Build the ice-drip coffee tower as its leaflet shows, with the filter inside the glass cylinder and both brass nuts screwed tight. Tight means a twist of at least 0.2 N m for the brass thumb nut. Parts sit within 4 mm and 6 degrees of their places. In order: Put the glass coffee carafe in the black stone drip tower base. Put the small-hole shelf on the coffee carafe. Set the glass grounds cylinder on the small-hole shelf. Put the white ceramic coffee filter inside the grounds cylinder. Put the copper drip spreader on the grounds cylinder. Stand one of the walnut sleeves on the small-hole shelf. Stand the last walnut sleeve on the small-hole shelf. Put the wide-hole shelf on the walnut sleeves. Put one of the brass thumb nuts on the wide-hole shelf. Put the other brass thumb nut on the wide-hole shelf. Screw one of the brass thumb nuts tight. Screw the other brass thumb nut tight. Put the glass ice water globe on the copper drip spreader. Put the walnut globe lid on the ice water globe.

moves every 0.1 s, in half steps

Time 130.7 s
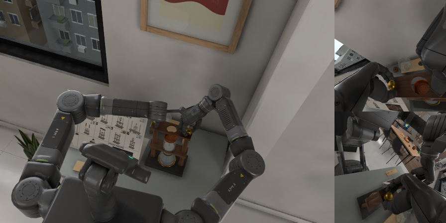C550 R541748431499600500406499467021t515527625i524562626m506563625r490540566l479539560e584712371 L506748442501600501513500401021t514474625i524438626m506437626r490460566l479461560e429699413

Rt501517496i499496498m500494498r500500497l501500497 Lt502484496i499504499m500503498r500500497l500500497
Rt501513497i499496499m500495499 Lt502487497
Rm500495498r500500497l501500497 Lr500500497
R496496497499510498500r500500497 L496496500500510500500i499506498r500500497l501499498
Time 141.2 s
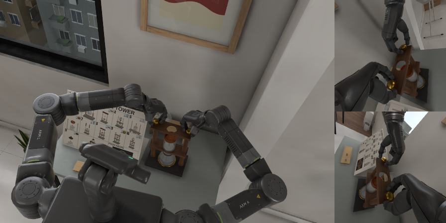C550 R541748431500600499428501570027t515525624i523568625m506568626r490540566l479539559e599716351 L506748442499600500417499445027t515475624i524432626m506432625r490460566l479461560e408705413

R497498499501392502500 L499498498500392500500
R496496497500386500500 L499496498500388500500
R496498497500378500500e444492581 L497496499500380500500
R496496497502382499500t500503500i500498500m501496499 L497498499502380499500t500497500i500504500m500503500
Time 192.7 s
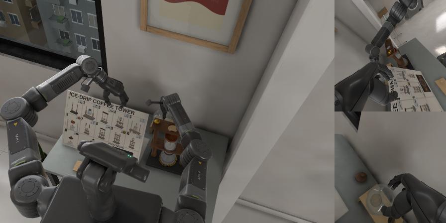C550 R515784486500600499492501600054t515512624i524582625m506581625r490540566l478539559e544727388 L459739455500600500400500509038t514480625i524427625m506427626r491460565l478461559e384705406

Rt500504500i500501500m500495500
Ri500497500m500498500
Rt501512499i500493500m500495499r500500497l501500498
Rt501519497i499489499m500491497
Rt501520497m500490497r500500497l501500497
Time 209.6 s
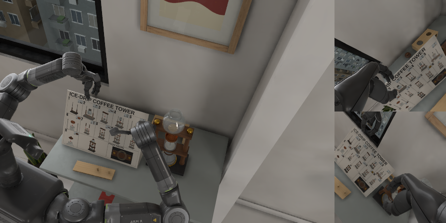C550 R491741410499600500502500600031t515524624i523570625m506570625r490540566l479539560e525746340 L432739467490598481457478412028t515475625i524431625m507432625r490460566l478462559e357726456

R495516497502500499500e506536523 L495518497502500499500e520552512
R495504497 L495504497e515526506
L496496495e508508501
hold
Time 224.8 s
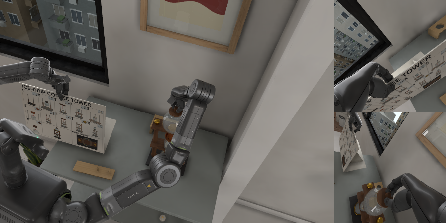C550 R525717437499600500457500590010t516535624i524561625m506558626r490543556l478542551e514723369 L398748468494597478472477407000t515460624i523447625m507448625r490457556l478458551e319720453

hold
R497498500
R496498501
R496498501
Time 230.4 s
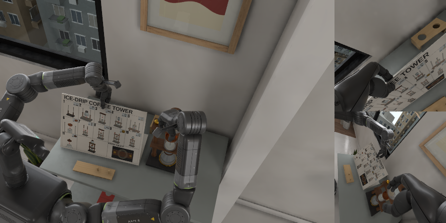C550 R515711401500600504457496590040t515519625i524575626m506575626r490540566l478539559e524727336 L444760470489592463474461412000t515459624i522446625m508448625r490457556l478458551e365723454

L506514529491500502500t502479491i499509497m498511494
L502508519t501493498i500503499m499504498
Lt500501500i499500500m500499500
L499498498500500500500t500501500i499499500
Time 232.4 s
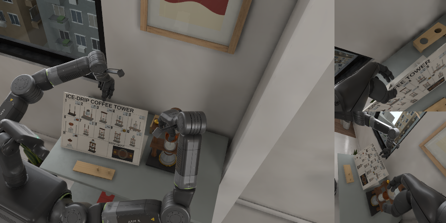C550 R515711401500600504457496590040t515519625i524575626m506575626r490540566l478539559e524726336 L446751477488591460474458413025t515473624i524433625m507433625r490460566l478461560e372719450

L481436467515500496500
L464438434522500492500
L457444416525500490500e428460507
L461456424522500492500
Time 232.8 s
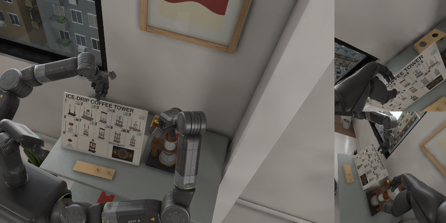C550 R515711401500600504457496590040t515519625i524575626m506575626r490540566l478539559e524726336 L440741466492596474472473408025t515473624i524433625m507433625r490460566l478461560e363713451

L472468443516500494500
L486484470
hold
L496498498
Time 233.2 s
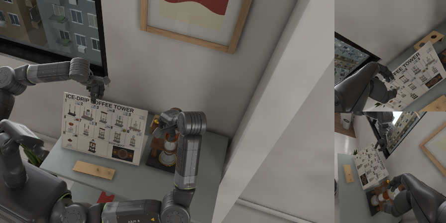C550 R515711401500600504457496590040t515519625i524575626m506575626r490540566l478539559e524727336 L438738461494597479472478407025t515473624i524433625m507433625r490460566l478461560e358709450

L494496499500500500500
L496496498
R496496498
hold
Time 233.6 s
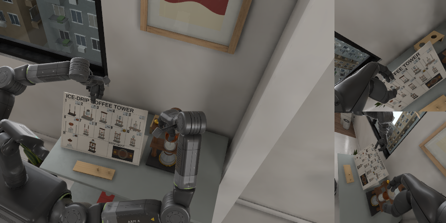C550 R515711401500600504457496590040t515519625i524575626m506575626r490540566l478539559e524726336 L438738461494597479472478407025t515473624i524433625m507433625r490460566l478461560e358709450

R497496500
hold
hold
R496496498
hold
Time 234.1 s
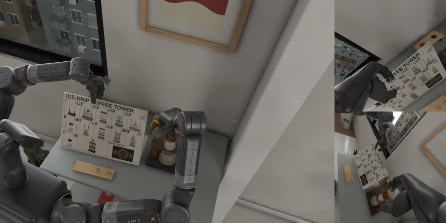C550 R515711401500600504457496590040t515519625i524575626m506575626r490540566l478539559e524726336 L438738461494597479472478407025t515473624i524433625m507433625r490460566l478461560e358709450

hold
hold
hold
hold
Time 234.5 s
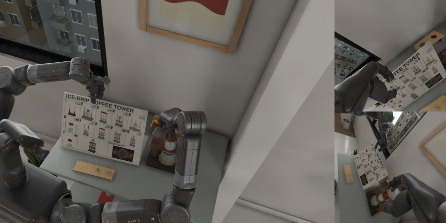C550 R515711401500600504457496590040t515519625i524575626m506575626r490540566l478539559e524726336 L438738461494597479472478407025t515473624i524433625m507433625r490460566l478461560e358709450

done
